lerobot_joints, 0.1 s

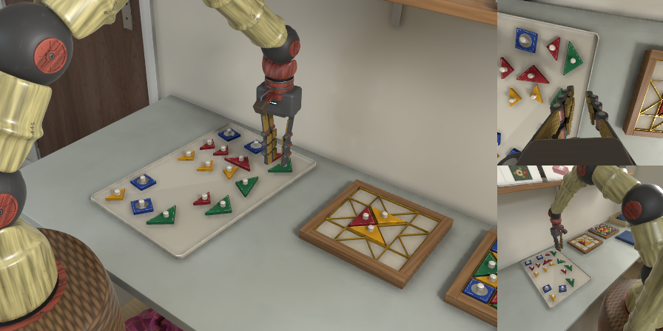R joints -10 33 23 76 -1 47 -13, 693 115 88, 1 -1 -100, 40 -92 1, 24. Torso joints 166. Base. Camera -62 -757 832, 51 66 -56, 80 -61 1
{"j1.pos": -10.1, "j2.pos": 32.9, "j3.pos": 23.1, "j4.pos": 76.0, "j5.pos": -1.0, "j6.pos": 47.4, "j7.pos": -12.9, "grip.pos": 18, "t1.pos": 165.8, "forward.pos": 0.0, "left.pos": 0.0, "turn_left.pos": 0.0}

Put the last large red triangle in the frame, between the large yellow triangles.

{"j1.pos": -15.5, "j2.pos": 34.6, "j3.pos": 22.8, "j4.pos": 74.5, "j5.pos": -0.5, "j6.pos": 47.9, "j7.pos": 9.7, "grip.pos": 18, "t1.pos": 165.7, "forward.pos": 0.3, "left.pos": -0.1, "turn_left.pos": 0.0}
